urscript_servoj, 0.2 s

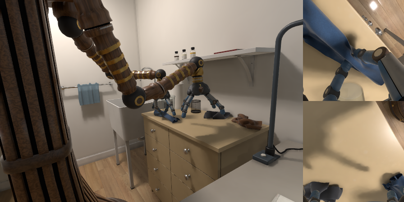R joints -35 23 33 96 -19 -114 -100, 662 -169 244, 0 -9 -100, -10 99 -9, 195, tips 0 -136 159, 138 0 162, 0 138 161, -138 0 162. L joints 48 54 -99 99 53 -87 54, 621 162 194, 0 -1 -100, -100 1 0, 10, tips 0 14 179, 140 0 160, 0 -15 179, -144 0 159. Torso joints 464. Base. Camera 0 -781 494, 48 86 -18, 86 -50 -7
servoj([-0.6029, 0.4071, 0.5756, 1.6684, -0.3358, -1.9943, -1.7446]) # right
rq_move(0) # right
set_thumb([0.000, -0.136, 0.159]) # right
set_index([0.138, 0.000, 0.162]) # right
set_middle([0.000, 0.138, 0.161]) # right
set_ring([-0.138, 0.000, 0.162]) # right
servoj([0.8355, 0.9460, -1.7350, 1.7225, 0.9288, -1.5211, 0.9480]) # left
rq_move(242) # left
set_thumb([0.000, 0.014, 0.179]) # left
set_index([0.140, 0.000, 0.160]) # left
set_middle([0.000, -0.015, 0.179]) # left
set_ring([-0.144, 0.000, 0.159]) # left
set_torso([0.464])
set_base([0.000, 0.000, 0.0000])

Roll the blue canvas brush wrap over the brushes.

set_thumb([0.000, -0.137, 0.159]) # right
set_index([0.139, 0.000, 0.161]) # right
set_middle([0.000, 0.138, 0.162]) # right
rq_move(255) # left
set_thumb([0.000, 0.009, 0.176]) # left
set_index([0.140, 0.000, 0.161]) # left
set_middle([0.000, -0.008, 0.175]) # left
set_ring([-0.143, 0.000, 0.159]) # left
set_base([0.000, 0.000, -0.0001])
